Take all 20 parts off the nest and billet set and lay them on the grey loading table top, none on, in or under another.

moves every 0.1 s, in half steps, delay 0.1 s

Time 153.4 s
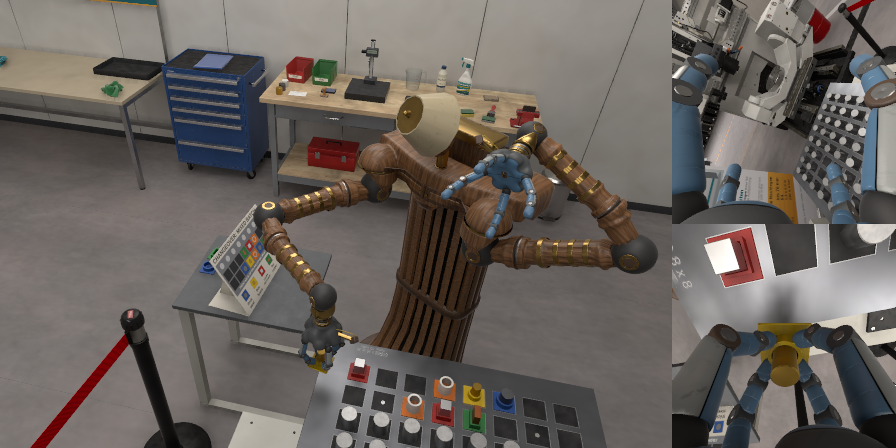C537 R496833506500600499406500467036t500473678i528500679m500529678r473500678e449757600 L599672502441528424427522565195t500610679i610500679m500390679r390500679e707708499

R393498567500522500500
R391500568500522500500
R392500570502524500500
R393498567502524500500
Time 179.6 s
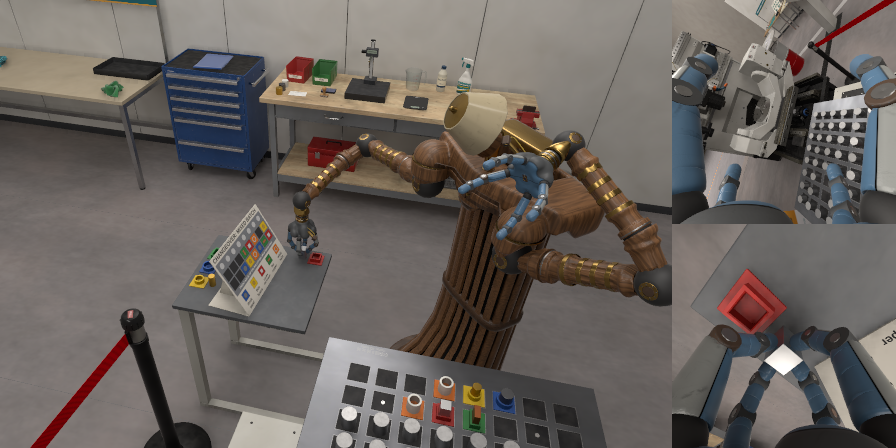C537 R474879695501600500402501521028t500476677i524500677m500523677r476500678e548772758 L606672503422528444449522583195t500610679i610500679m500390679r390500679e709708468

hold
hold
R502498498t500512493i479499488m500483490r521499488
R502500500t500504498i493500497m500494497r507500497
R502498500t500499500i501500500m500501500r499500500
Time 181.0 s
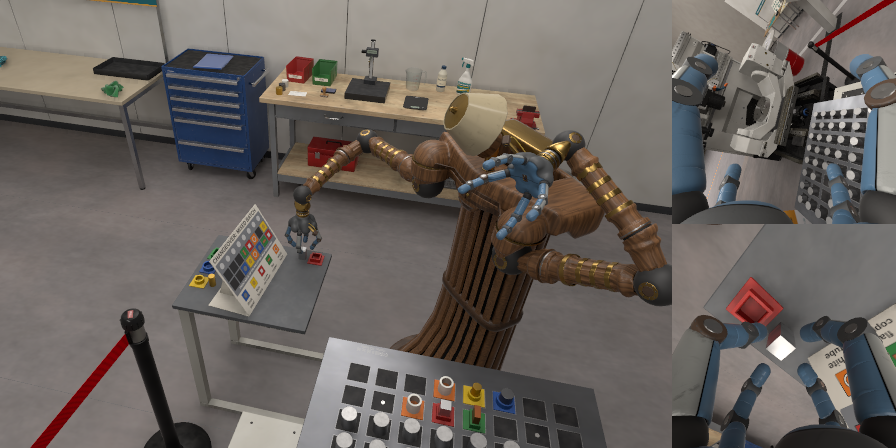C537 R475867690500600500402500521069t500455679i543500678m500543678r457500678e547765759 L606672503422528444449522583195t500610679i610500679m500390679r390500679e709708469

R515464377500488500500i506500500r494500500e430492454
R517466375500488500500e425498445
R519468377500490498500e424496441
R517466377500490498500e424498435
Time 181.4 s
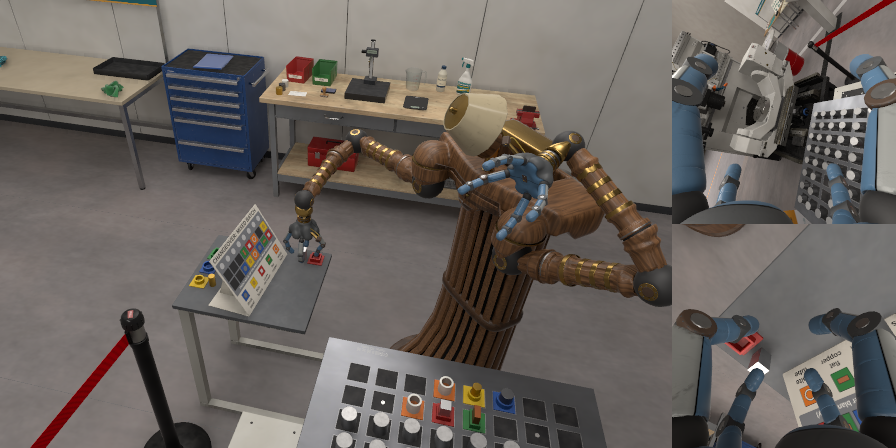C537 R477858664499600500401499514090t500445679i554500679m500554679r445500679e533762749 L606672503422528444449522583195t500610679i610500679m500390679r390500679e709708469

R517466377500488500500
R517468375498488500500
R517468375498488500500
R517468377500490500500
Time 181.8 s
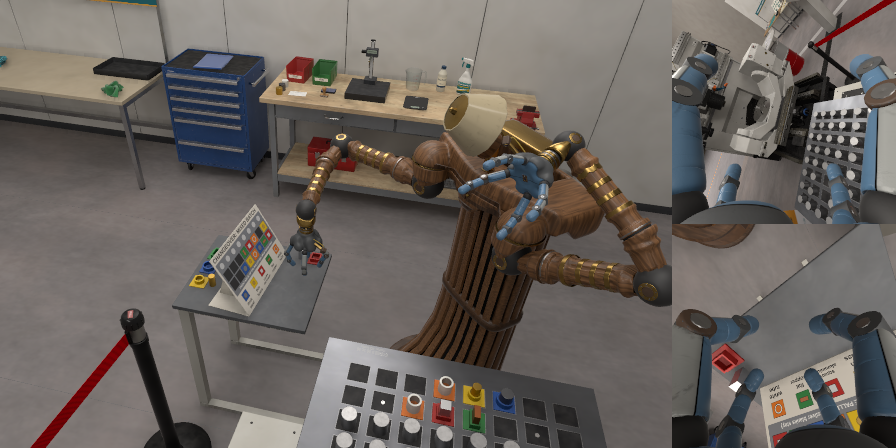C537 R481851637500600501400500506090t500445679i555500679m500555679r445500679e516761733 L606672503422528444449522583195t500610679i610500679m500390679r390500679e709708469

R517468377500490500500
R517466377498488500500
R521468379498488500500e447500396
R526470380498490500500
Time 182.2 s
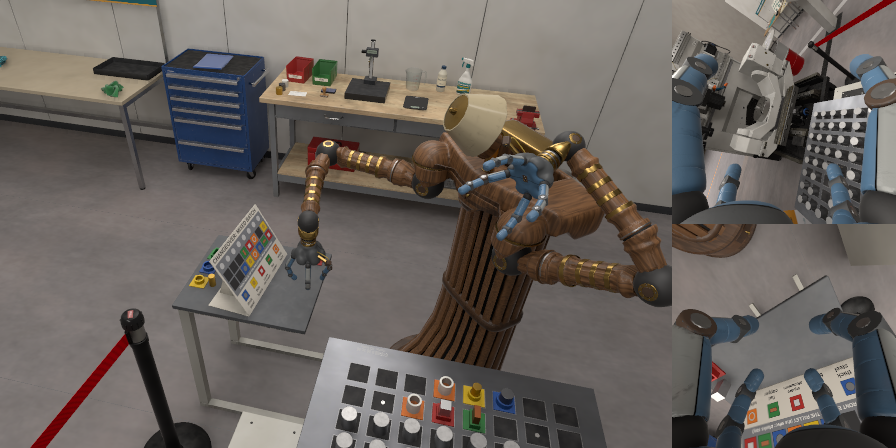C537 R484844610500600501400500497090t500445679i555500679m500555679r445500679e501758711 L606672503422528444449522583195t500610679i610500679m500390679r390500679e709708469

R538474383498490500500
R551474387498488500500
R564476394498488500500
R572482399498490500500
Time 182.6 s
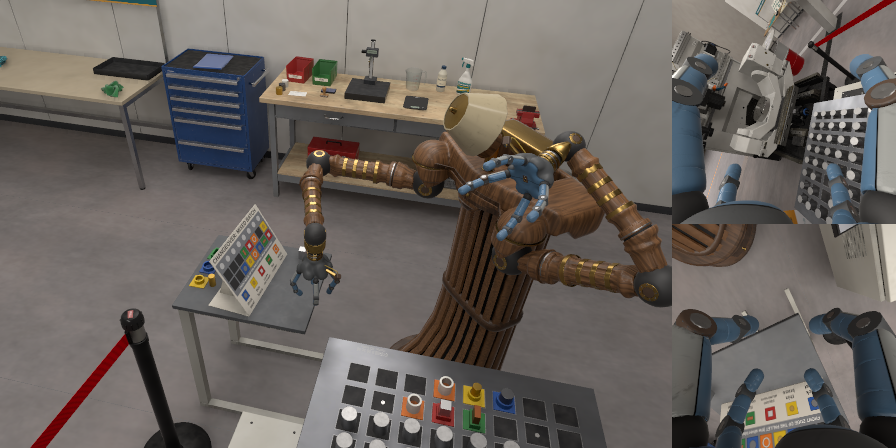C537 R492838583500600501401500489090t500445679i555500679m500555679r445500679e492756687 L606672503422528444449522583195t500610679i610500679m500390679r390500679e709708469

R581486404498490500500
R590486409500488500500
R597488416500488500500e499502391
R599490419498490500500e504510397
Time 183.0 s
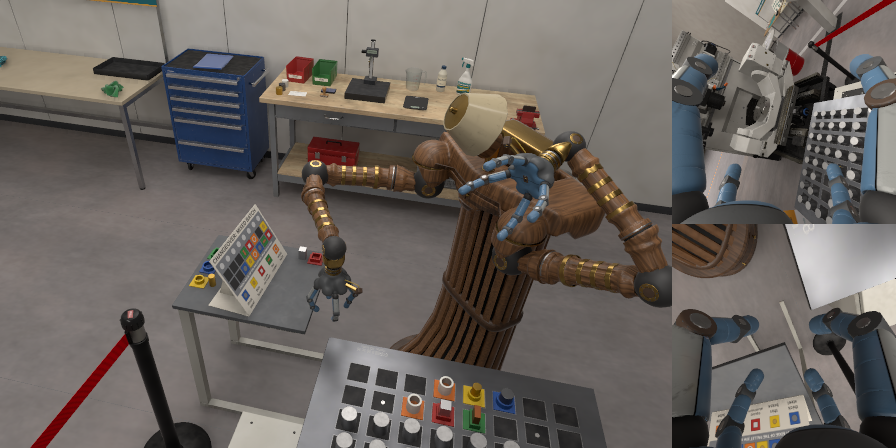C537 R510835562500600501402500481090t500445679i555500679m500555679r445500679e490755663 L607672503422528444449522583195t500610679i610500679m500390679r390500679e709708469

R602492425498490500500e510506396
R604494431498488498500
R609498434498488498500
R609496436498488500500
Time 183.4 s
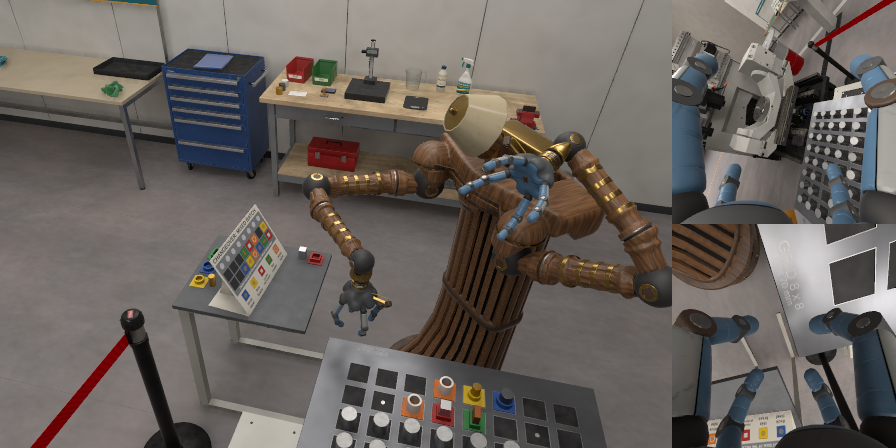C537 R532833544500600501404500473090t500445679i555500679m500555679r445500679e492755639 L607673503422528444449522583195t500610679i610500679m500390679r390500679e709708469

R611498438500488500500
R611498438500490498500
R611498438498490498500
R612498440498488500500
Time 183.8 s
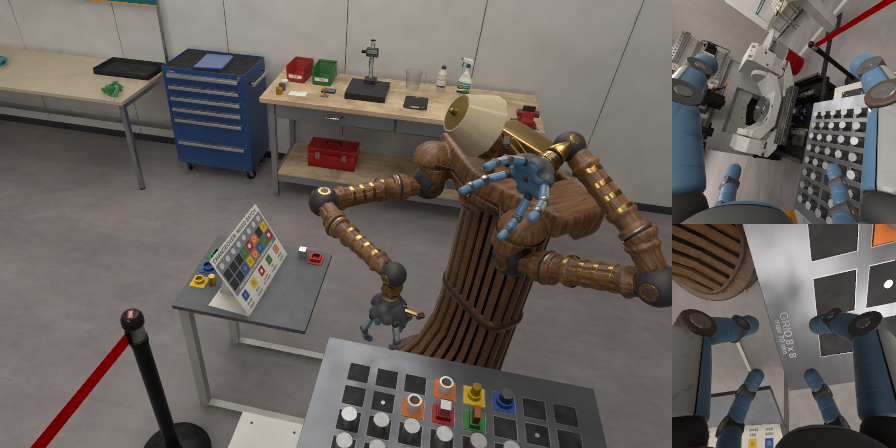C537 R557833530500600501406500465090t500445679i555500679m500555679r445500679e499755615 L607672502422528444449522583195t500610679i610500679m500390679r390500679e709708469

R612498440498488500500
R611496438498490498500
R611498438498490498500
R612498440498488498500e578512410
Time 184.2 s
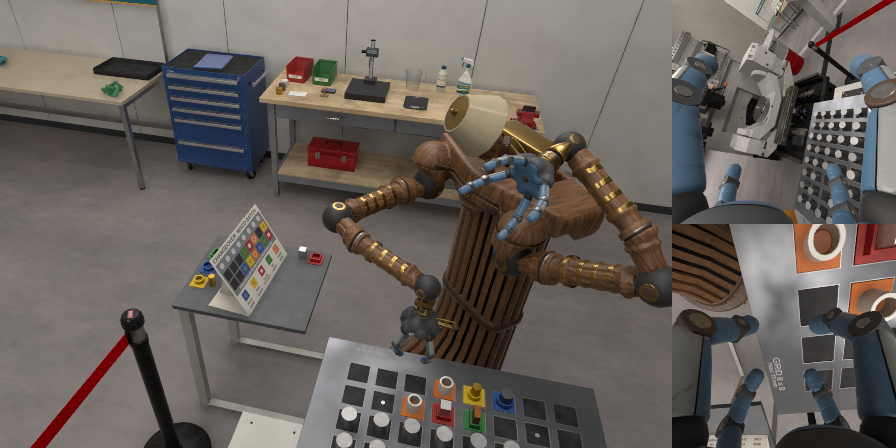C537 R581833516499600501410500457090t500445679i555500679m500555679r445500679e513755593 L607672503422528444449522583195t500610679i610500679m500390679r390500679e709708469

R612498440498488500500e582512415
R612498440498490500500
R608502441498490498500
R600506446496492498500
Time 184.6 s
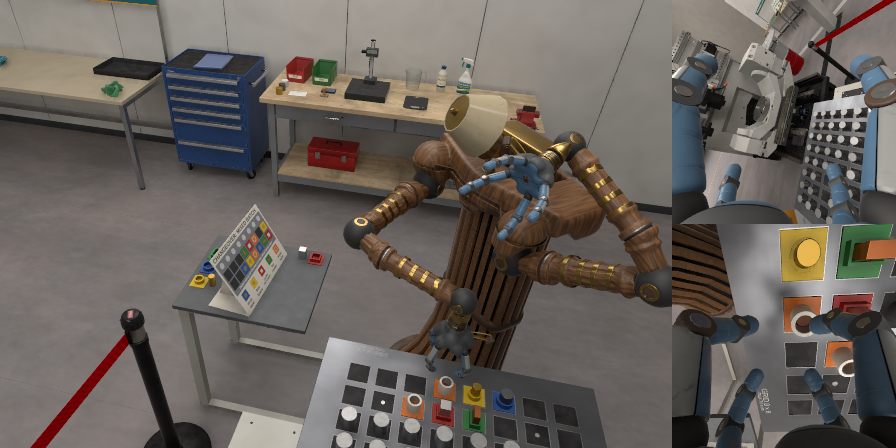C537 R606833502499600501413500450090t500445679i555500679m500555679r445500679e532756573 L607672502422528444449522583195t500610679i610500679m500390679r390500679e709708469

R585516455
R566522466498498500500
R542528477
R521528489
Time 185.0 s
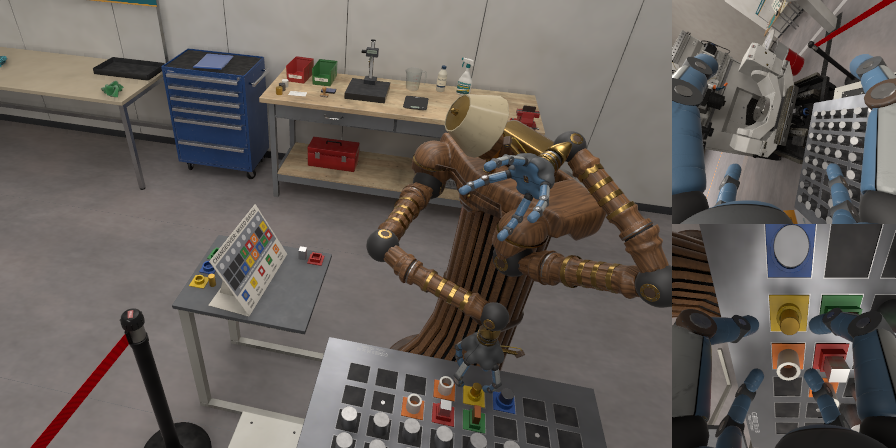C537 R625836491499600501416500446090t500445679i555500679m500555679r445500679e549759562 L607672502422528444449522583195t500610679i610500679m500390679r390500679e709707469

R506518499
hold
R498498502
hold
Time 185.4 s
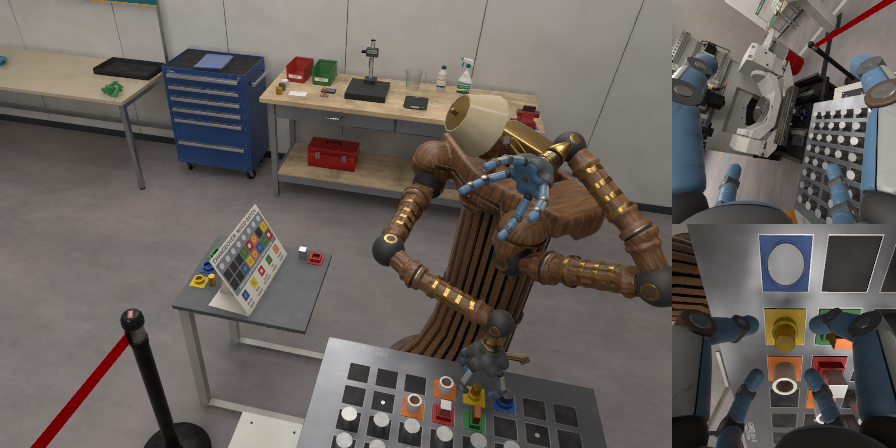C537 R627840489499600501416500446090t500445679i555500679m500555679r445500679e552761560 L607672503422528444449522583195t500610679i610500679m500390679r390500679e709707469

hold
hold
R500498504
R501498506
